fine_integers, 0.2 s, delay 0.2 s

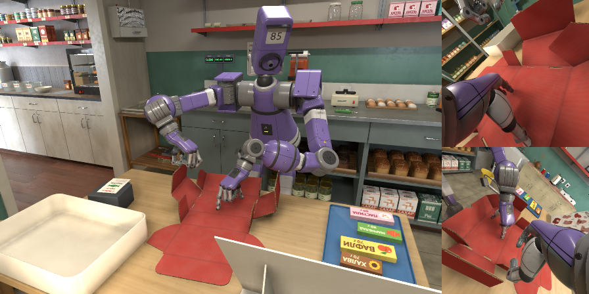R 586 -151 165, 7 -10 -99, -9 99 -11, 16, tips 17 24 106, 17 68 107, 6 44 73, -10 40 65. L 506 -18 13, 1 -1 -100, -89 46 -1, 72, tips 15 13 123, 15 -104 124, 6 -43 74, -10 -40 66. Base. Camera 1382 333 580, -86 -37 -34, -39 92 -3
58629,-15053,16456,-1370,30728,-1608,1624,1659,2443,10637,1717,6767,10747,632,4365,7314,-991,4015,6482,50648,-1848,1250,-16239,26847,-187,7192,1491,1333,12255,1522,-10395,12395,630,-4322,7387,-998,-4014,6565,0,0,0

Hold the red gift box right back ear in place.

65799,-14145,12683,-661,30112,-5,1522,1688,2592,10604,1698,6771,10738,632,4419,7343,-990,4020,6591,50527,-1682,-347,-16236,26867,-92,5694,1703,-768,12747,1654,-9108,12703,632,-4339,7356,-998,-4026,6550,11,10,3
